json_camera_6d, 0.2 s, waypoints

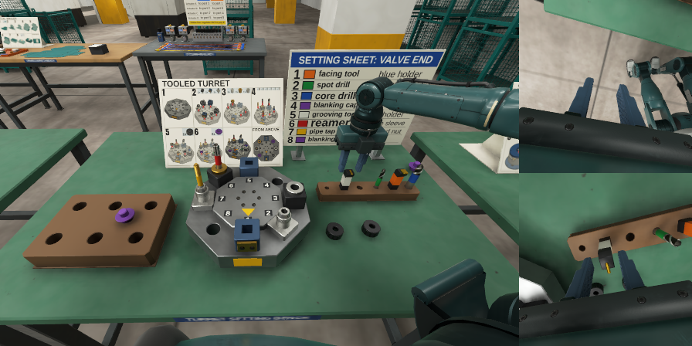R 255 -17 626, 0 76 65, 100 -1 0, 38. L -461 170 247, 0 77 64, 100 -1 2, 36. Base. Head -22 40. Camera 505, 0 -76 -64
{"right": {"position": [0.255, -0.017, 0.626], "rotation": [-0.008, -0.645, 0.764, 1.000, -0.008, 0.004], "gripper": 0.038}, "left": {"position": [-0.461, 0.170, 0.247], "rotation": [-0.026, -0.641, 0.767, 1.000, -0.014, 0.022], "gripper": 0.036}, "base": [0.000, 0.000, 0.000], "head": [-0.382, 0.701]}

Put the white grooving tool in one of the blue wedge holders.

{"right": {"position": [0.256, 0.000, 0.641], "rotation": [-0.008, -0.647, 0.762, 1.000, -0.008, 0.004], "gripper": 0.038}, "left": {"position": [-0.461, 0.171, 0.247], "rotation": [-0.026, -0.641, 0.767, 1.000, -0.014, 0.022], "gripper": 0.036}, "base": [0.000, 0.000, 0.000], "head": [-0.381, 0.700]}
